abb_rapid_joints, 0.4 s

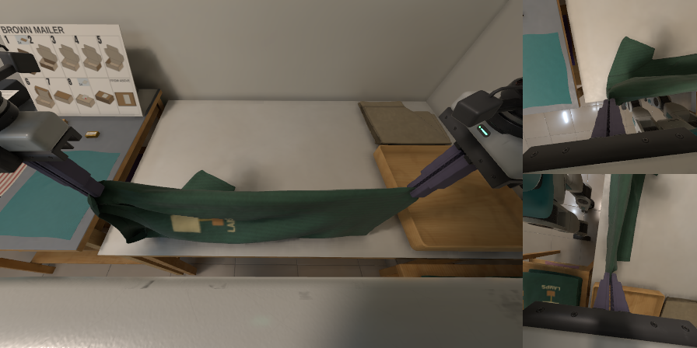R joints 98 76 -83 132 101 -100 147, 322 -302 1038, 2 0 -100, 100 0 2, 4. L joints 114 81 -100 131 -78 97 51, 321 326 1037, 2 0 -100, 0 -100 0, 2. Torso joints 400. Base. Head 0 56. Camera 141 0 1357, 56 0 -83, 0 -100 0
T_ROB_R: MoveAbsJ [98.2,76.4,-82.6,132.2,101.1,-99.6,146.6], vmax, fine, tool0;
T_ROB_R: g_MoveTo 3.9;
T_ROB_L: MoveAbsJ [114.2,80.9,-100.0,131.0,-78.5,97.2,50.7], vmax, fine, tool0;
T_ROB_L: g_MoveTo 2.4;
Set_torso [400.5];
Set_base [0.0,0.0,0.0];
Set_head [0.1,56.1];

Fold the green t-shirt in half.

T_ROB_R: MoveAbsJ [96.0,74.7,-83.9,129.5,98.7,-98.1,145.3], vmax, fine, tool0;
T_ROB_R: g_MoveTo 0.0;
T_ROB_L: MoveAbsJ [111.9,78.7,-101.3,128.7,-80.6,95.3,50.0], vmax, fine, tool0;
T_ROB_L: g_MoveTo 0.0;
Set_base [-0.2,0.0,0.0];
Set_head [0.2,56.0];
